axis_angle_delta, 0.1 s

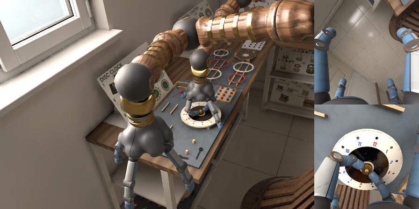R 535 -19 41, 0 0 -100, -53 -85 0, 23, tips 0 -21 162, 145 0 159, -1 21 163, -144 0 159. L 446 550 291, 0 0 -100, 0 -100 0, 195, tips 0 110 179, 110 0 179, 0 -110 179, -110 0 179. Camera 141 940 867, 45 -67 -59, -87 -48 -11

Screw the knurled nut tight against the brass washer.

right position: 0.1 0.0 0.0; rotation: 0.02 0.02 -1.00 2.2; gripper: 0.7; thumb: 0.0 0.4 -0.2; index: -0.8 0.0 0.6; middle: 0.1 -0.5 -0.3; ring: 0.7 0.0 0.6
left position: 0.0 0.0 0.0; rotation: 0.34 -0.94 0.03 0.1
